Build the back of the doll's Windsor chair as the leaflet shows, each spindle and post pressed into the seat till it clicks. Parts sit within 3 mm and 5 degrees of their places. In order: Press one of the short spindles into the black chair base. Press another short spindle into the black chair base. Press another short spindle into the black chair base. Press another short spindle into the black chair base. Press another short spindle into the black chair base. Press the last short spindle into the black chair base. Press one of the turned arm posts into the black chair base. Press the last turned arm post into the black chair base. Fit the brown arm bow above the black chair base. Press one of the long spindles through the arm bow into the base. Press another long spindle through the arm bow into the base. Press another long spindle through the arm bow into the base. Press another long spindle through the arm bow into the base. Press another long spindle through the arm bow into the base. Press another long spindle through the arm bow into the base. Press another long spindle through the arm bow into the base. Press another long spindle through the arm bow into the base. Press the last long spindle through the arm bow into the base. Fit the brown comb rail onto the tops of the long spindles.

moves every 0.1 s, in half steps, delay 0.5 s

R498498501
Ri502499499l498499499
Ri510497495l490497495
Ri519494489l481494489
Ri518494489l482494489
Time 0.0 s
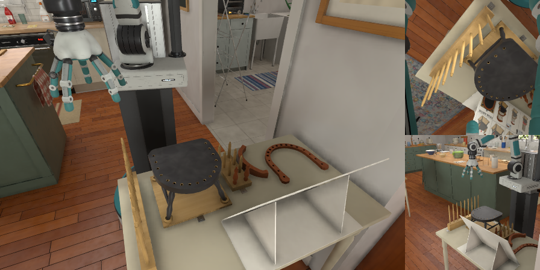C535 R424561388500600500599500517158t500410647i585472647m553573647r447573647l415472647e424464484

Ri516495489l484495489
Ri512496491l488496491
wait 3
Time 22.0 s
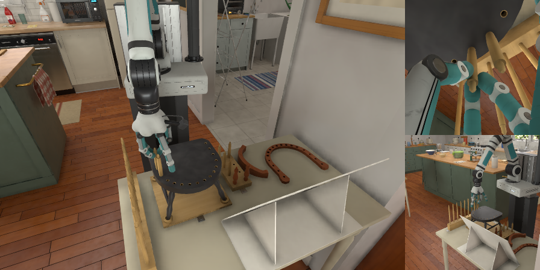C535 R461611384499600499408498462009t500487646i590470645m508510646r493510647l411471645e451469448

R498496501
R498476501502500499500t500499501i511497493m501502501r498502501l489496494
R499452502503500497500t500499502i513496492l484495491
R502426507t500498502i514496491l483494489
R513412514i513496490m501501501r499501501l488496491
R540436534t500499500i510497492l491497493
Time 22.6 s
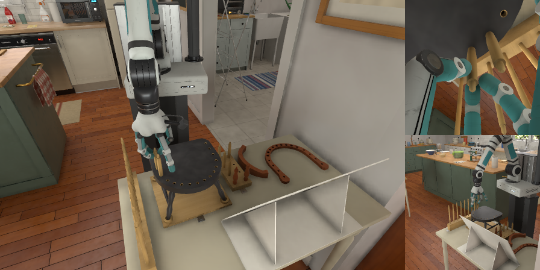C535 R461610384499600499408498462016t500484645i590470645m510513645r491513645l411471645e451468448

R564476552i507498494l494498495
R574514561
R575536559i502499498
R573550558l499500499
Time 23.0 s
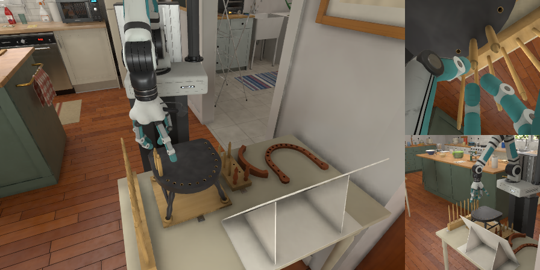C535 R463596386500600500408500462019t500482647i605466636m510514646r489514646l394465635e449465460

R571554558
R570554560
R572554560
R572556560
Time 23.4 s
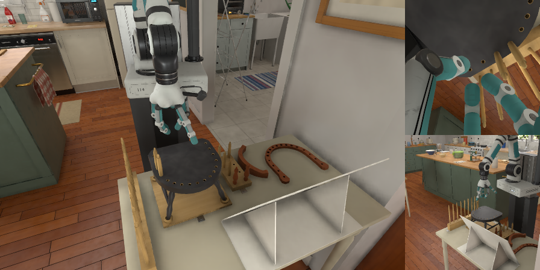C535 R478596398499600500408499462020t500482646i612464630m511514647r489515647l388463630e451464466

R571554558l498499498
R571554558
R571554558
R569554557
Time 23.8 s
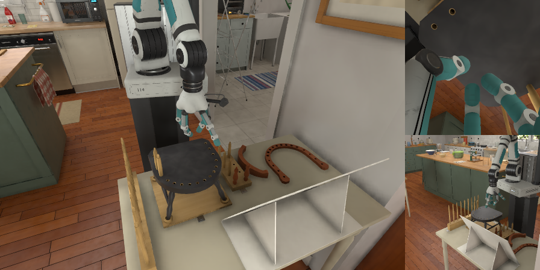C535 R492607409499600500408499462020t500482646i612463629m511514647r489515647l389464631e456465463

R566550554
R557542548
R547536538
R534526528
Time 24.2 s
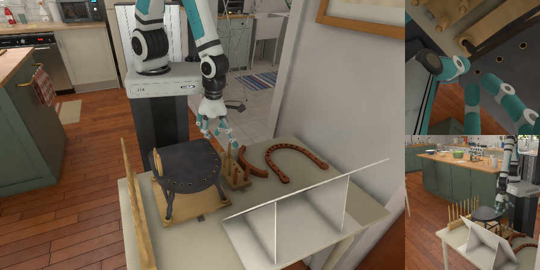C535 R511620423499600500408499462020t500482646i612463629m511514647r489515647l387463629e472470457

R520516518
R508508509
R501502504
hold
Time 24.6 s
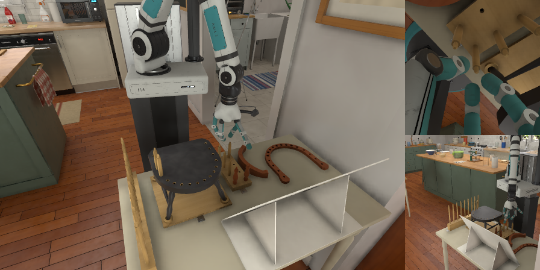C535 R524630433499600500408499462020t500482646i612463629m511514647r489515647l387463629e485476456

hold
R498512499
R498528499
R498536501
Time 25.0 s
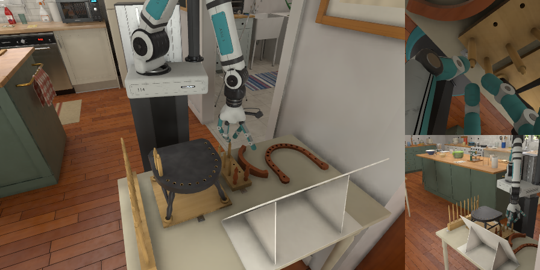C535 R527632436500600500408500462020t500482646i612463629m511514647r489515647l387463629e489477456

R499536502t500501500m499498500r501498500
R500528500t500505500m497496500r503496500
R498520499
Rt500505500m496496500r504496500
R498502501t500505500m496495500r504495500
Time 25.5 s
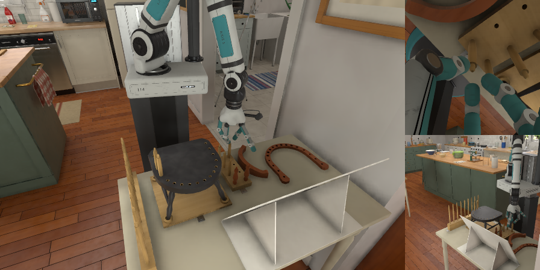C535 R527637436500600500408500462020t500482646i612463629m511514647r489515647l387463629e493481454

Rt500505500
Rt500505497m496495496r504495496l501500501
Rt500516489i496501503m491487489r510487489l503501503
Rt500525481i494502505m485480482r515480482l506502505
